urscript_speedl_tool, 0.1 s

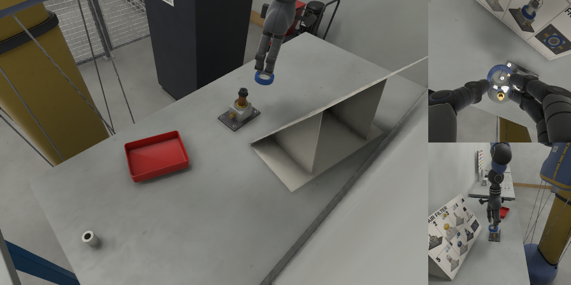R 177 410 635, -1 100 1, -43 0 -90, 31, tips 0 -28 176, 15 26 178, -15 26 178. Camera 590, 3 78 62, 100 -4 0

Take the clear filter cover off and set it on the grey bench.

speedl(in_tool([0.030, -0.100, 0.125, 0.02, 0.00, 1.87]), a=5)
rq_move(228)
set_thumb([0.000, 0.000, 0.000])
set_index([0.000, 0.000, 0.000])
set_middle([0.000, 0.000, 0.000])
